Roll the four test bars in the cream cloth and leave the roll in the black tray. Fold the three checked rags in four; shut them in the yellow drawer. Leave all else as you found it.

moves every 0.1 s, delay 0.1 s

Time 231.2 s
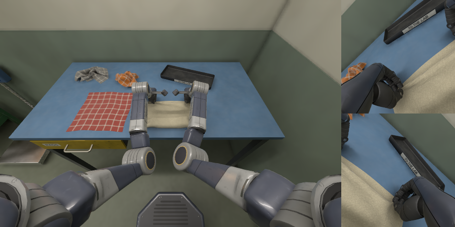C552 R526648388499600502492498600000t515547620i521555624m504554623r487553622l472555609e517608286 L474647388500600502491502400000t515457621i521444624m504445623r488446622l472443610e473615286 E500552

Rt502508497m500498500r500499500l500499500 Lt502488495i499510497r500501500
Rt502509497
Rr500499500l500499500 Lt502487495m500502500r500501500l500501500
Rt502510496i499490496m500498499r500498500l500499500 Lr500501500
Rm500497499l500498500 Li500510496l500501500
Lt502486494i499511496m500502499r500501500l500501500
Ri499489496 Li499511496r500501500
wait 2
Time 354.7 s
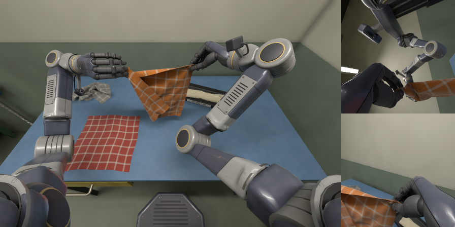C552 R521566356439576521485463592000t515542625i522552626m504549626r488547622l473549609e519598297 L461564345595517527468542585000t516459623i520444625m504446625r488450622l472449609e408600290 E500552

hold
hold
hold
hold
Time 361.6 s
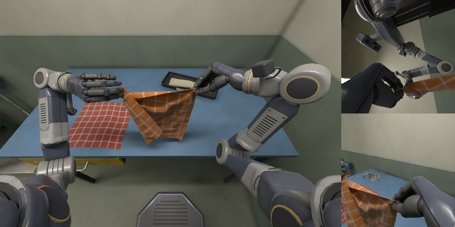C552 R522570327435576504475473593000t515542625i522552626m504549626r488547622l473549609e556614293 L461568322595519525469544584000t516459623i520444625m504446625r488450622l472449609e408613276 E500552

R502507481495494502500e517505490 L501507486
R502507486495494501500e512505492 L501507489499502500500
R501507492495494501500e507504493 L501507493499502501500
R501507497496496501500e504504494 L500507497498501501500
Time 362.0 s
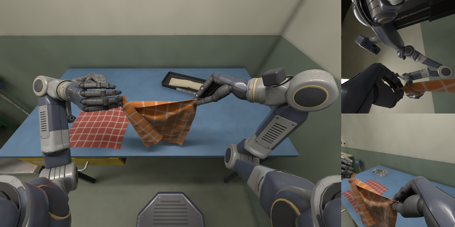C552 R522573320433574492467480592000t515542625i522552626m504549626r488547622l473549609e564617289 L461571317595520523470545584000t516459623i520444625m504446625r488450622l472449609e410616272 E500552

R500508501497499499500e505503495 L500508501496500500500
R500508505499501497500e507502495 L500508506495499500500
R500509509500502497500e509501495 L500508510495499501500
R500510512500502497500e511502494 L501510512495499501500
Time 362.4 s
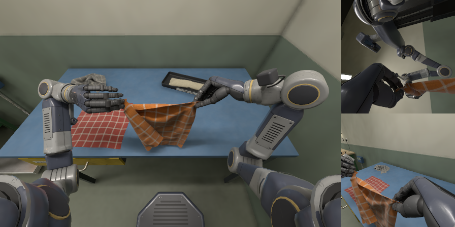C552 R522577321435575489466484593000t515542625i522552626m504549626r488547622l473549609e566618287 L461575319595522522470550581000t516459623i520444625m504446625r488450622l472449609e411618271 E500552

R500510513500502496500e512500495 L501510513495498501500
R500510513500502496500e511500494 L500511513494498501500
R500512512500503496500e508501494 L500512512493497501500
R500513513500503496500e503503495 L500513512492495501500
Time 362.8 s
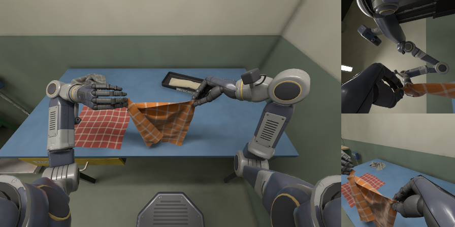C552 R522582327439579490468487594000t515542625i522553626m504549626r488547622l473549609e571619284 L461580325594525522467557575000t515459623i520444625m504446625r488450622l472449609e411617272 E500552

R500514514501503496500e499504496 L500514514492495501500
R500515514501504496500 L500515515492495501500
R499516515500504496500 L501517515492495502500
R499517515500503496500 L501517515492495502500
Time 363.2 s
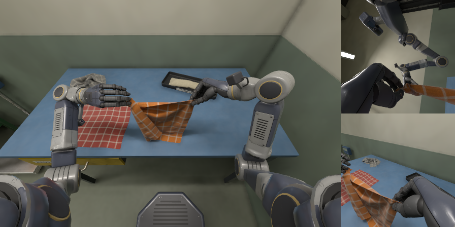C552 R522589334444582494472488595000t515542625i522553626m504549626r488547622l473549609e571620282 L461587332592530525461565565000t515459623i520444625m504446625r488450622l472449609e412618271 E500552

R500518515500503496500 L500517516492495502500
R500518516501503496500 L500518516492495501500
R500518517501503495500 L500518516492495501500
R500515513500503496500 L501515513493496501500
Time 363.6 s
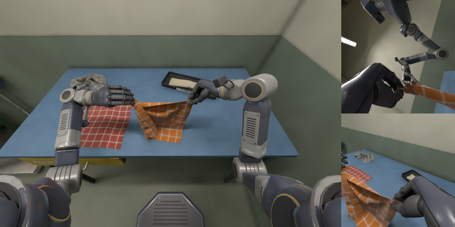C552 R522597342449586496475490596000t515542625i522553626m504549626r488547622l473549609e570622280 L461595339590535528456572553000t515459623i520444625m504446625r488450622l472449609e413618272 E500552

R500507505 L501507506497498501500e497497502
R500501500
R500498498501500500500
hold
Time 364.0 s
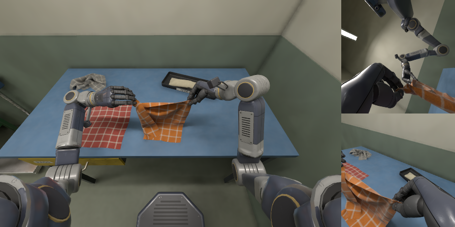C552 R522600344451587497477491597000t515542625i522553626m504549626r488547622l473549609e569622279 L461598342588537529453574549000t515459623i520444625m504446625r488450622l472449609e412618272 E500552

R501499499 L500499499
hold
L499499500
hold
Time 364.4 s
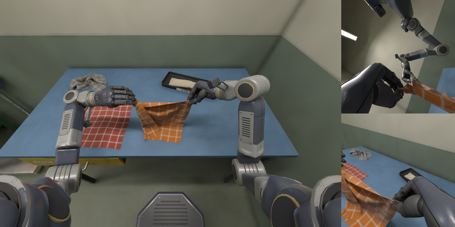C552 R522600344451587497477490597000t515542625i522553626m504549626r488547622l473549609e569622279 L460598342588537529453574549000t515459623i520444625m504446625r488450622l472449609e412618272 E500552

hold
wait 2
R500508507500501498500 L501507506496498500500
R500516514500503496500 L501515514493496501500
R499518517500503496500 L500518517492496502500
